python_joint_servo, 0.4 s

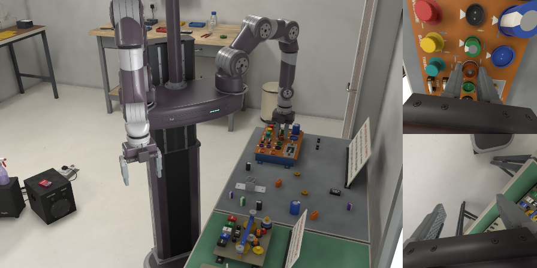R joints 16 18 24 126 0 12 -16, 320 -260 245, 0 0 -100, 0 100 0, 94. L joints 101 46 44 90 -34 1 -116, -1 494 62, -1 0 -100, 76 65 -1, 28. Torso joints 905. Base. Camera 1322 -489 938, -81 35 -47, 40 91 -1
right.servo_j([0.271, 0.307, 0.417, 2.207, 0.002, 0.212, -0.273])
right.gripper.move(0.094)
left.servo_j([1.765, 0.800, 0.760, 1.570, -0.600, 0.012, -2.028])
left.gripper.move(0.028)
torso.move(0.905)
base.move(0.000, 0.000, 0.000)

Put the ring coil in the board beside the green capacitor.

right.servo_j([0.270, 0.306, 0.417, 2.207, 0.002, 0.212, -0.272])
left.servo_j([1.764, 0.819, 0.782, 1.528, -0.603, 0.012, -2.024])
left.gripper.move(0.000)
